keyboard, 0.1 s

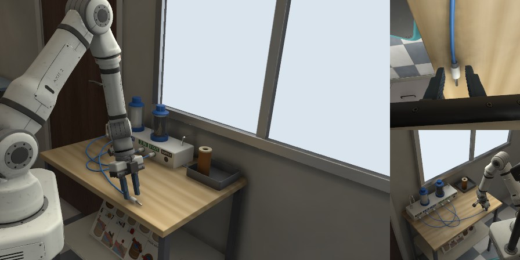R -168 588 973, 23 95 -20, 68 -1 74, 32. Camera 616, 3 33 94, 100 -8 0

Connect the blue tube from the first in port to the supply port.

> d2 f4 s1
